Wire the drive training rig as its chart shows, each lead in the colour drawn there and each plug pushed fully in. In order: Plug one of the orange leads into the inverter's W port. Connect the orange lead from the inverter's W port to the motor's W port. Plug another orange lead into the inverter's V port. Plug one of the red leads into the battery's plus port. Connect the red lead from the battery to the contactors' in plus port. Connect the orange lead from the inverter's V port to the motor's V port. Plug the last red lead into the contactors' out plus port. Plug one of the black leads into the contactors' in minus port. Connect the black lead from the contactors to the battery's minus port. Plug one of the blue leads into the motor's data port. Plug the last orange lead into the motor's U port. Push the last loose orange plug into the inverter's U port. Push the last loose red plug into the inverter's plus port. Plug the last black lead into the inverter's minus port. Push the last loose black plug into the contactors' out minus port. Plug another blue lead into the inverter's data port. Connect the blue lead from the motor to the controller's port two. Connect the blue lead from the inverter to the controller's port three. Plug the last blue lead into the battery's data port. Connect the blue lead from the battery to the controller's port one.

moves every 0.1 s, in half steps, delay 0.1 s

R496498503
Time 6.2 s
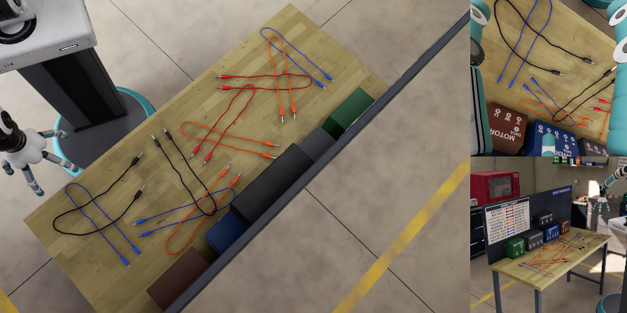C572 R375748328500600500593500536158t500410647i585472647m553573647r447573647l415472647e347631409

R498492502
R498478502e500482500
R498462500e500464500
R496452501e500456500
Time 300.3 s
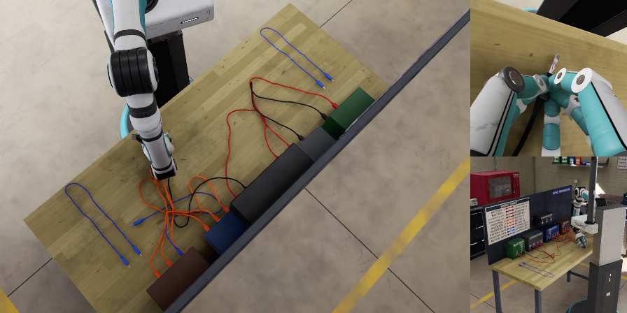C572 R436831375475571566597522514005t500491644i508498643m505507643r495514646l488490645e447689363

R500480502494504503500
R503472504493508505500
R507468503489510506500
R515462504485514508500
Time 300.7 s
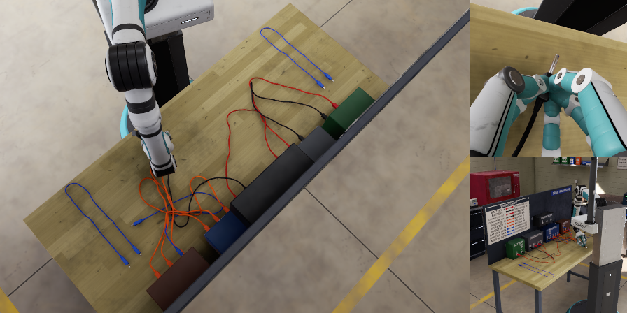C572 R436827376476573563596525508005t500491644i508498643m505507643r495514646l488490645e447685364

R523462506481516511500
R534464509478518512500
R544468509474520512500
R552476508471520511500
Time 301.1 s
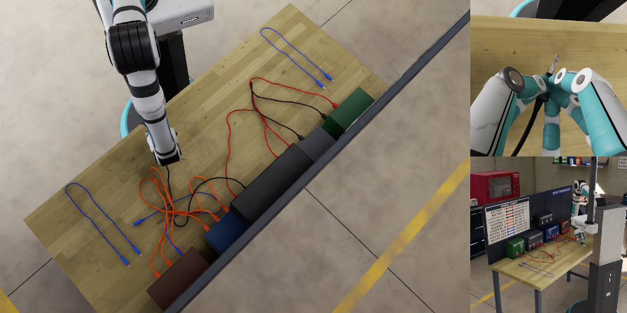C572 R443819376477581554594533492005t500491644i508498643m505507643r495514646l488490645e450672368

R556482507473520508500
R558488509473520508500
R558492509473522506500
R560496509472524502500
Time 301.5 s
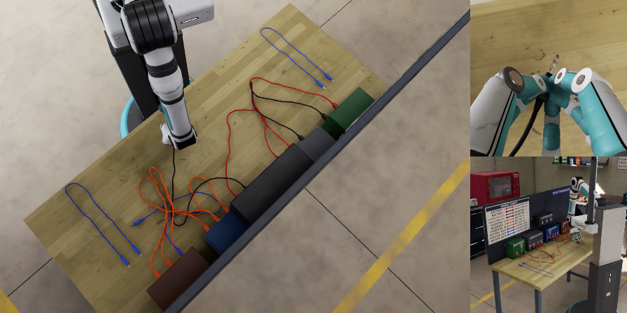C572 R456817378477589539588536470005t500491644i508498643m505507643r495514646l488490645e460662375

R562498506474524500500
R562500506474524500500t500511493i483505488m490485488r510479485l520513486
R560502507475524498500t500510494i484505489m491486489r509480486l519512487
R560504507477526494500t500511493i483505488m490485488r510479485l520513485
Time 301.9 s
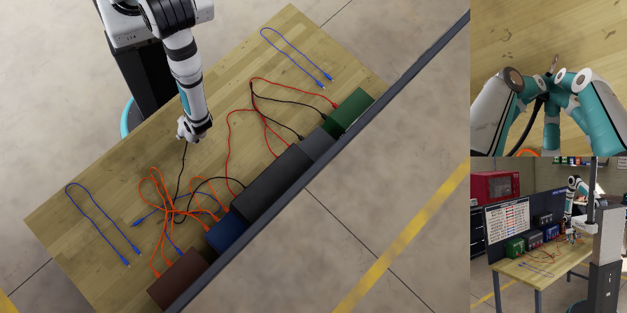C572 R470817379482595524580528448005t500491644i508498643m505507643r495514646l488490645e469658382

R558504507477528494500
R555502503478528491500t500513491i480506485m488483485r512476482l523514482
R555502503480528489500t500510493i484505489m491486489r509480486l519512486
R551504504482530489500t500512492i481506487m489484487r511478484l522513484
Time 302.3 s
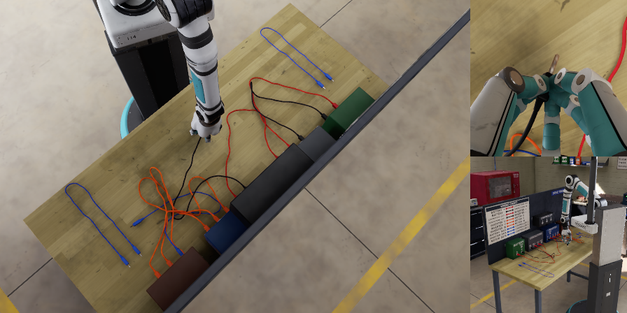C572 R484818379491599510568514428005t500491644i508498643m505507643r495514646l488490645e477656388

R549504502484530488500t500510493i484505488m491487489r509480486l519512486
R547502501486530486500
R544500499486530486500
R542500499486530486500i484505489
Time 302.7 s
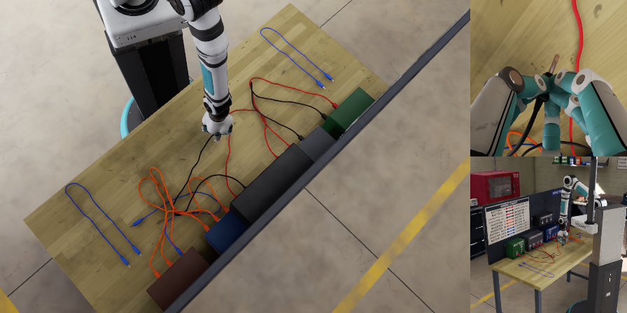C572 R495819379501600499550499413005t500491643i508498643m505507643r495514646l488490645e482656392

R540500500487530484500
R538498498489530483500
R536496498493530481500
R532494497493530481500
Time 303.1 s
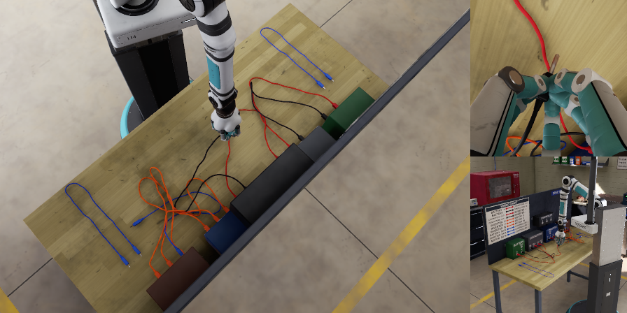C572 R505819378511599489528486405005t500491643i509498643m505507643r495514646l488490645e486656396

R530492495493530481500
R527490494493530481500
R523490492495532481500
R521488493495532481500
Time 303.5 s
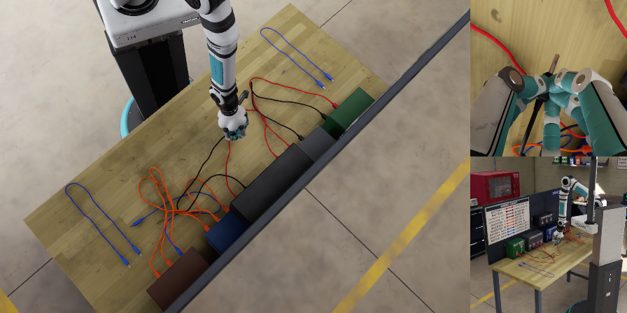C572 R512818376522596480502479402005t500491643i509498643m505507643r495514646l488490645e488657398

R519488491497530480500
R517486491497528480500
R515486490497530480500
R514486488499530480500
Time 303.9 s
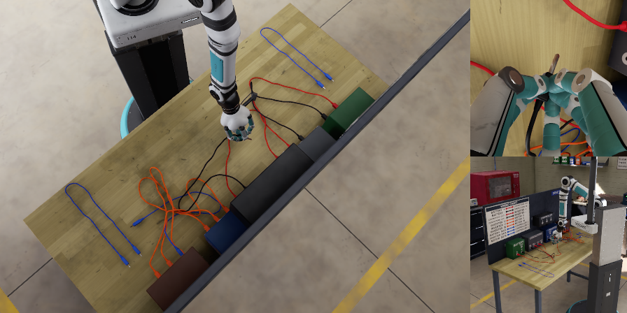C572 R517815374530591472477479405005t500491643i509498643m505507643r495514646l488490645e489657399

R514486488499530478500
R512486486499528478500
R510488486501528478500
R510490484501528478500
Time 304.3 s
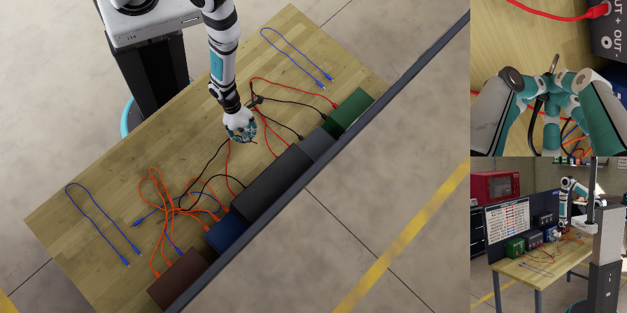C572 R521812370537586464453484413005t500491643i509498643m505507643r495514646l488490645e490657399

R509492482501528478500
R509494482501528478500
R509498480500528476500
R511502478502528475500
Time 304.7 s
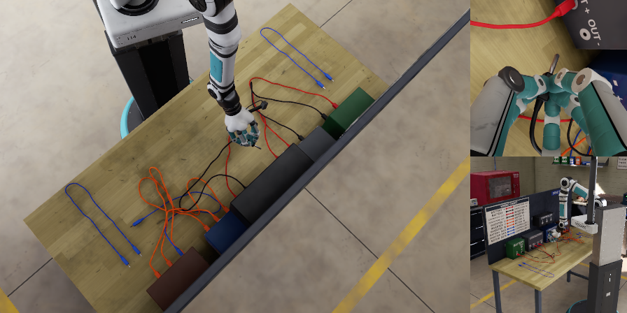C572 R524811366543579456433495426005t500491643i509497643m505507643r495514646l488491645e491659398

R512508476502526475500
R514518473502526473500
R516528471502526473500
R518536473502522477500
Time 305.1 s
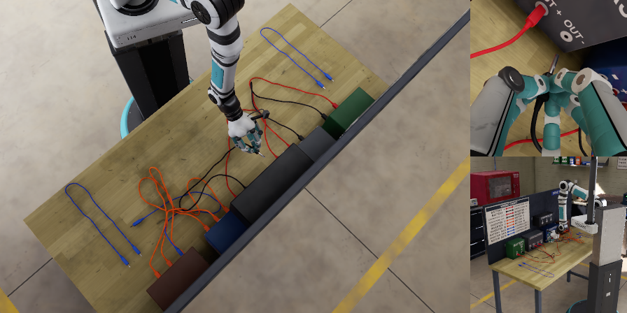C572 R527814360548571448420511441005t500491643i509497643m505507643r495514646l488491645e493666396

R518540475501518480500
R515536479499512484500t500512492i481506486m489484486r511477483l522513483
R512530486500508490500t500511493i482505487m490485488r510479485l520513485
R505516493499504494500t500510494i484505489m491487489r509480486l519512487
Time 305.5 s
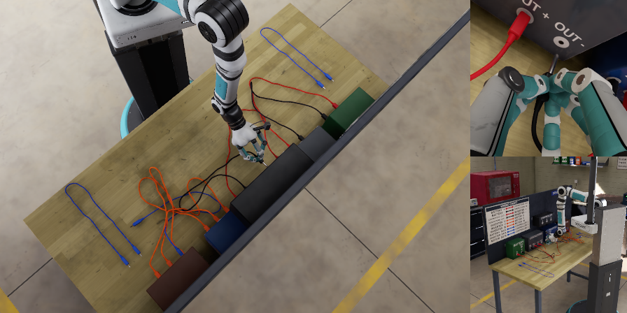C572 R532823354551565443416523451005t500491643i509497643m505507643r496514646l488491645e496679393

hold
hold
Rl519512486
R500498500
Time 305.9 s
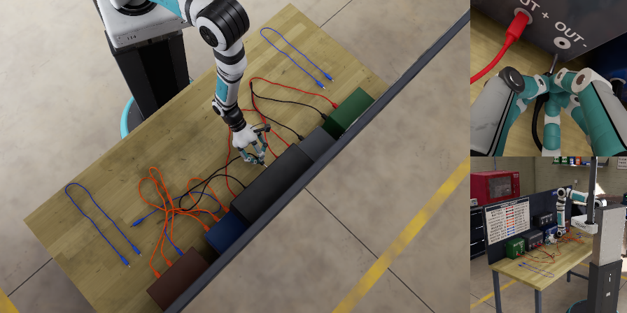C572 R532824354551564442416524452005t500491644i509497643m505507643r496514646l488491646e497682392

R507498493502504502500
R512498486503508504500
R512498486
R509498491
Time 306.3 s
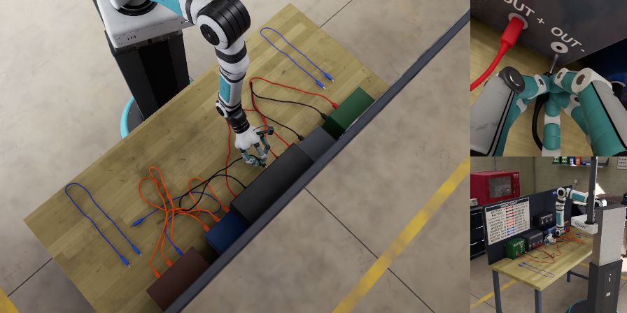C572 R534824351548565441414523455005t500491644i509497643m505507643r496514646l488491646e498682393

R505498493
R505496493
R503496495
R503498495
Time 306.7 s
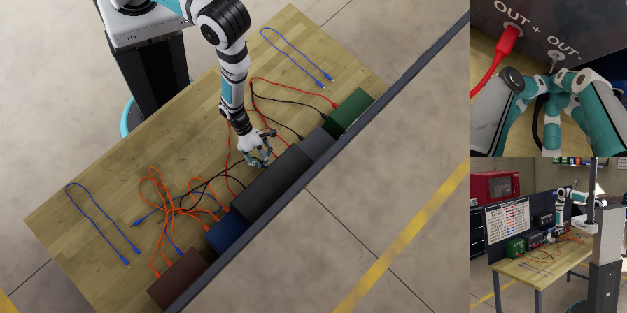C572 R536824349548565441414523455005t500491644i509497643m505507643r496514646l488491646e498682393

hold
hold
hold
R503498495
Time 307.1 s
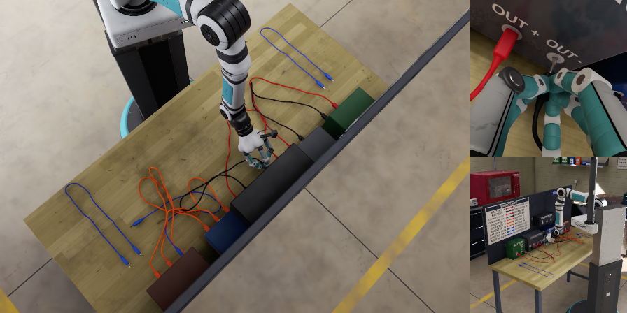C572 R537824349548565441414523455005t500491644i509497643m505507643r496514646l488491646e498682393

R509498491
R512496488
R514496486t500511493i482505488m490485488r510478485l520513485
R514498484t500513491i480506485m488483485r511476482l523514482
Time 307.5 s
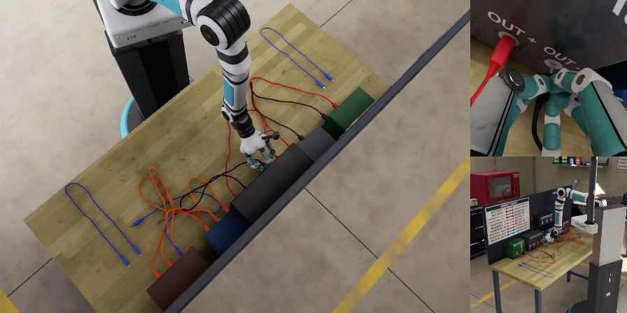C572 R539824347548565441414523455005t500491644i509498643m505507643r496514646l488491646e498682393

R514496484t500515489i477507482m487481482r513474479l526515479
R517496481500500498500t500516489i476507481m486480481r514473478l527515478
R519496479
R516496483
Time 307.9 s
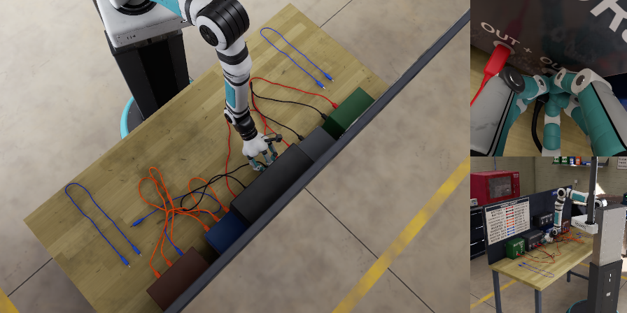C572 R541824345548566442414523455005t500492643i508498643m504507643r496514646l488491645e497683393

hold
hold
R505496493t500508495i487504492m493489492r508485491l515508491
R502496498t500499500i499500500m500499500r500499500l501500500
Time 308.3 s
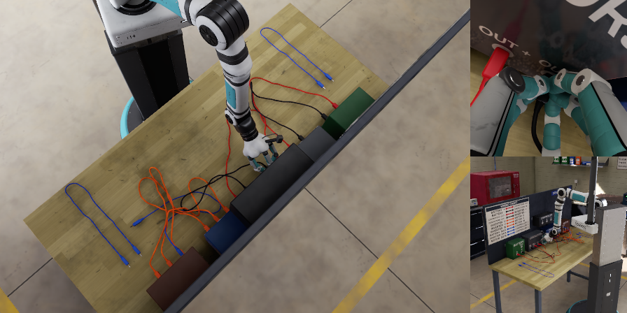C572 R541824345548566442414523455005t500492643i508498643m504508643r495514646l488491645e497683393

R498496500i501500500m500501500r499500500l499500500
R496496503r500500499
R491496506t500500499m500500499r500499499l500500499
R486492512t500500499i500500499m500500499r500499499l500500499
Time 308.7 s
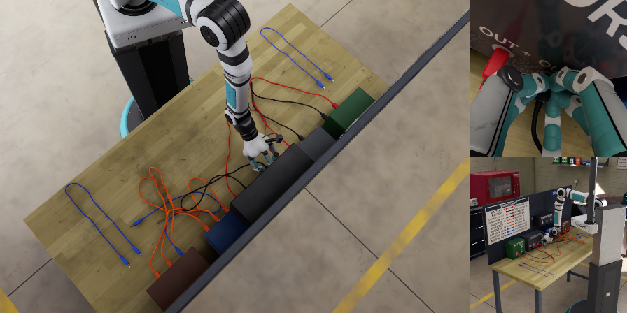C572 R541824345548565442414523455010t500490644i511497644m505509644r494517647l486490646e497682393

R482488517t500496500i504499499m503503500r498502499l496500499
R481482519t500490502i509497501m507508502r494504500l490501500
R475472524t500485502i513495502m509511502r491507500l488500501
R472460527t500485502i514495503m509512502r490507501l488500501
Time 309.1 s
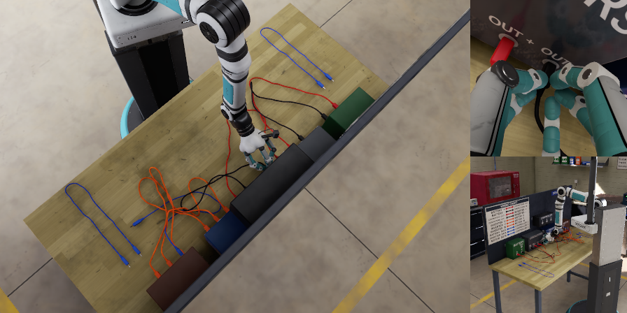C572 R537821349548565441414523455021t500482645i516495644m510514645r490519646l480490645e497680393

R472458527t500490501i510496502m507509502l493500501
R477462524i506498501m504505501
R486476514
R495490505t500499500m501501500
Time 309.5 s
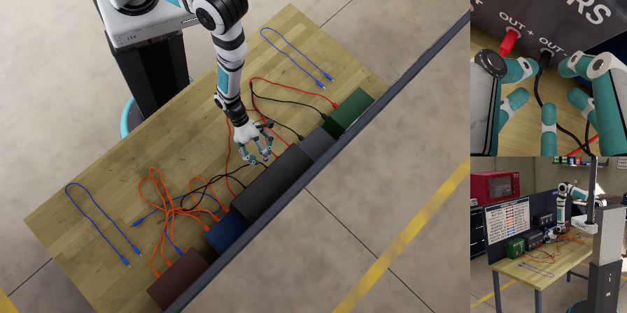C572 R532813354548565441414523455044t500470646i528491647m517524646r482525647l471490647e495671396

hold
hold
hold
hold
R483490509i499500500r500499500l500501500
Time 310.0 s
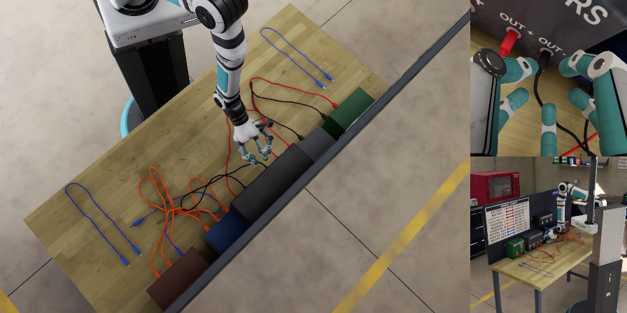C572 R532813354548565441414523455045t500469646i529491647m518525646r482525647l471490647e495670396

R466484516t500506498i491503497m495493497r505492497l508503497
R445480509t500501500i498500500m500499500r501498500l501501500
R428478495t500503499i495501498m497496498r503495498l505501498
R416478479t500509496i487504494m492489494r509488494l514504494
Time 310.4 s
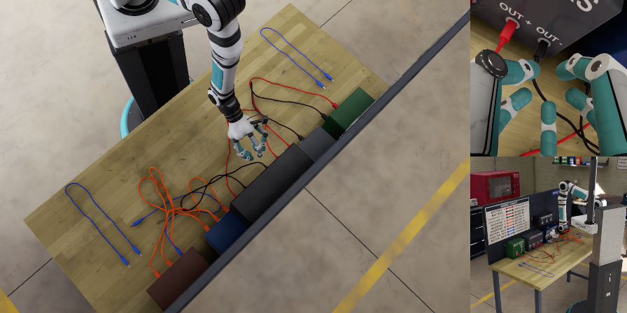C572 R525810356548565441414523455037t500472645i524492645m516522645r485521646l475492645e493667394

R407478464502502502500t500500501i500501500m500500501r501499500l501500500
R405482452i506498503m503504503r496505502l494498503
R408486446502502502500m505507504
R412490443502504502500
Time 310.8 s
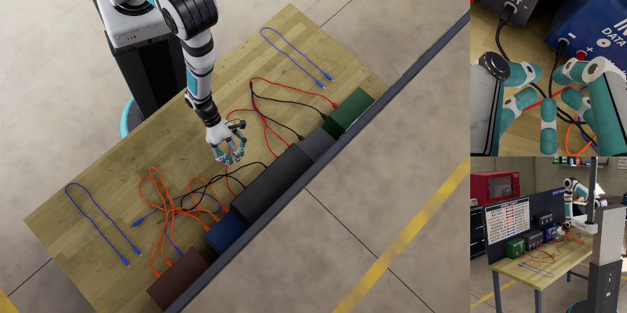C572 R506806348547566442413523456032t500474646i522493645m514519645r487518645l478493645e477662384

R414490441502504502500t500499500
R415492437502502502500i501500500
R415494435502502502500
R417494434502504502500
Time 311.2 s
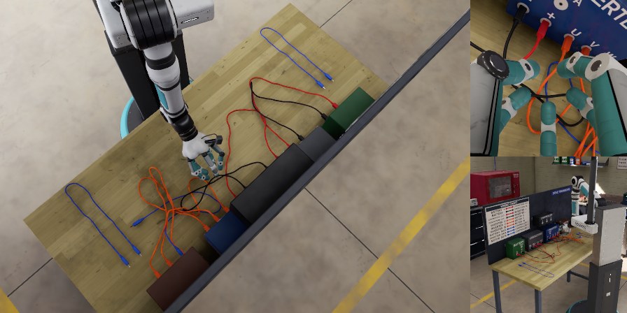C572 R487804335545568442412523458040t500472646i526491647m517523647r483523646l473491647e457660375

R419496434502504502500
R420498432503502504500
R420502432503502504500
R420504430502504502500
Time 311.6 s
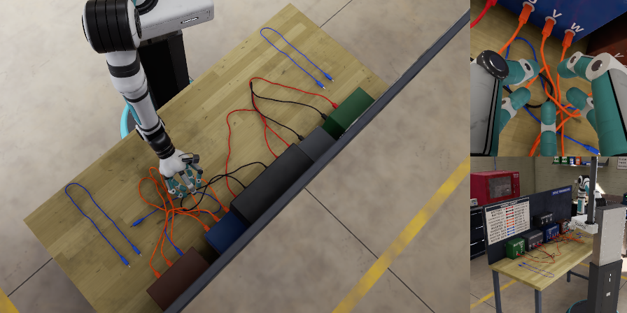C572 R469804320543570443411522460040t500472646i527491647m517523647r483523646l473491647e440660372

R422506429502504502500
R424508429502504502500
R426510429502504502500
R426514431503502504500
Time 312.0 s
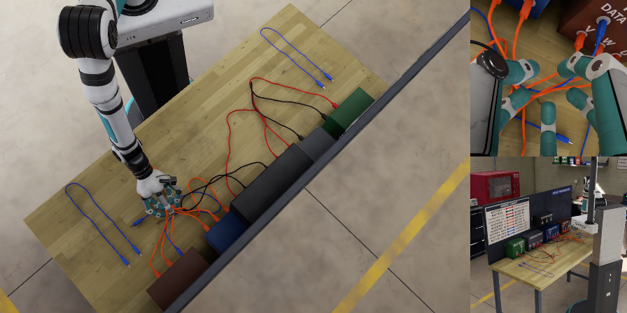C572 R452806303541571443410522463040t500472646i527491647m517523647r483523646l473491647e428663370

R426518431503502504500
R428526430502504502500
R433532434502504502500
R445540444
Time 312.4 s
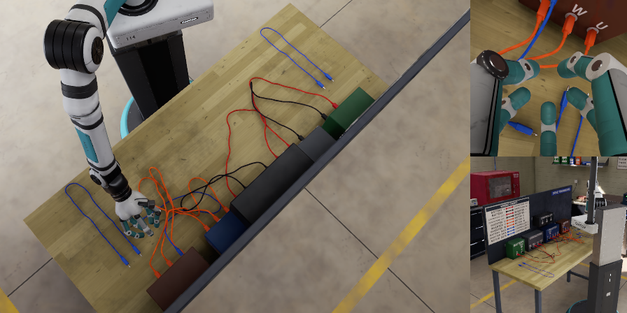C572 R436810287539573444409521465040t500472646i527491647m517523647r483523646l473491647e418673367

R459544458
R476544475
R488536488
R495520497
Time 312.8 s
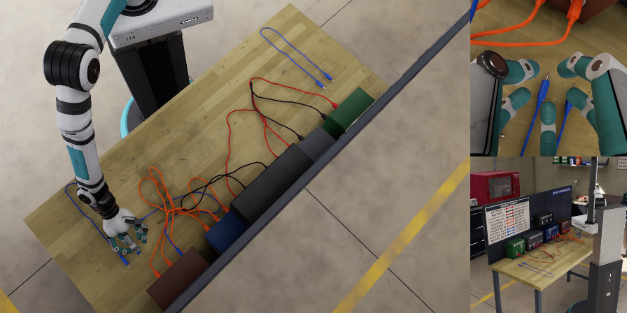C572 R426820277538574445409521466040t500472646i527491647m517523647r483523646l473491647e413687364

hold
hold
hold
hold
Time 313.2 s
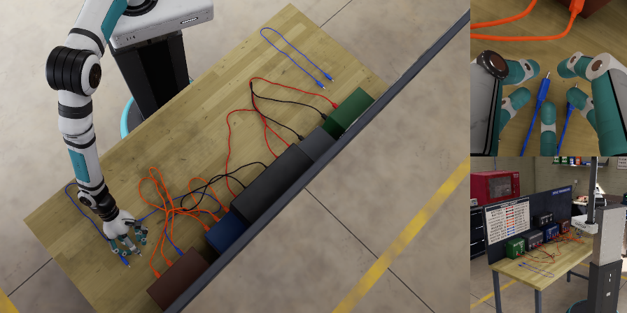C572 R425823277538574444408521466040t500472646i527491647m517523647r483523646l473491647e413690364

hold
hold
R502498502
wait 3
R497504494500498500500
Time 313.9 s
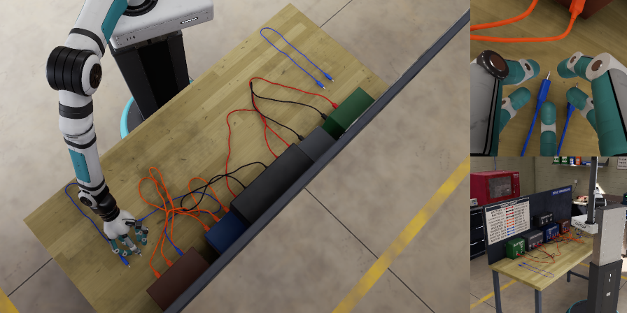C572 R426823277538574444408521466040t500472646i527491647m517523647r483523646l473491647e413690364

R492512485500494500500
R489520483500494502500
R492524487500494502500
R497522494
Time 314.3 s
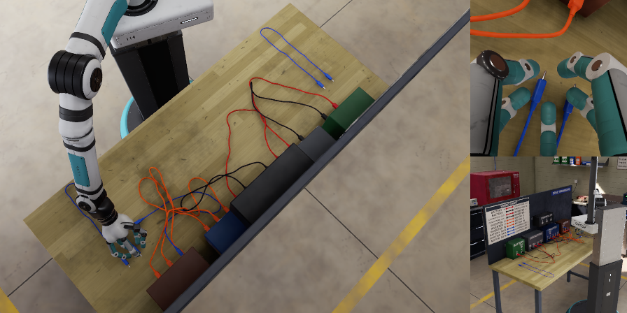C572 R424826274539574446409521463040t500472646i527491647m517523647r483523646l473491647e412695364

R500520500
R500516502
R500510502500500500500
R501506504
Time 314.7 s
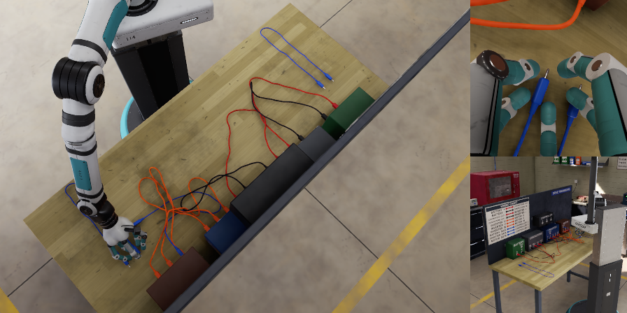C572 R424831273540575447410520461040t500472646i527491647m517523647r483523646l473491647e412701363

Rl499501500
Rt500501500i498501500m499499500r499500501l500502501
Rt500505500i495502500m497496500r501498501l503503501
Rt500508500i492503500m495493500r503495501l506504501
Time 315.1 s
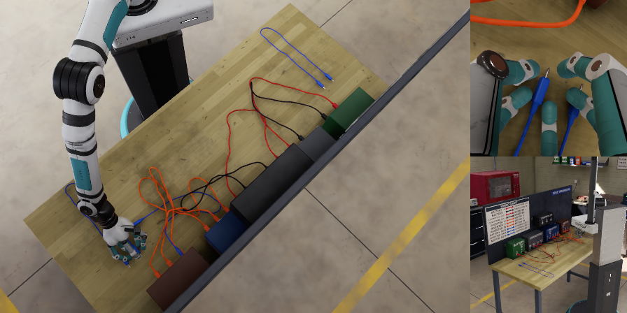C572 R424832273540575447410520462038t500472646i526492647m516522647r485521645l476491646e412701363

Rt500510500i490503500m494491500r504493501l508504500
Rt500511500i489503500m493491500r505491501l509504500
Ri494502500m497495500r501497501l500501500
Rt500505500i494502499m496495499r497501499
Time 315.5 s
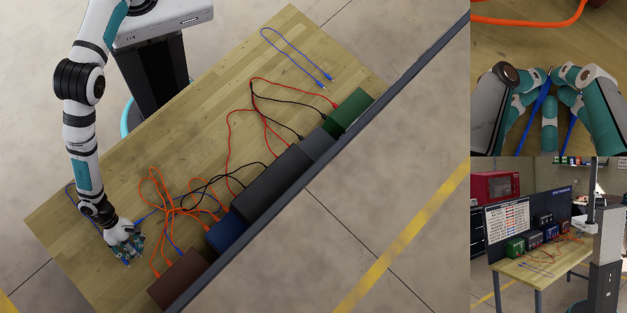C572 R424832273540575447410521462018t500484647i515495647m510513647r490516648l483493648e412702363

Rt500502499i496501498m497497498r502494497l505504498
Rt500508495i487504492m492489492r509485492l516507492
Rt500515490i478507484m487481484r516476484l526510483
Rt500515489i477507482m487481483r514476482l525512481
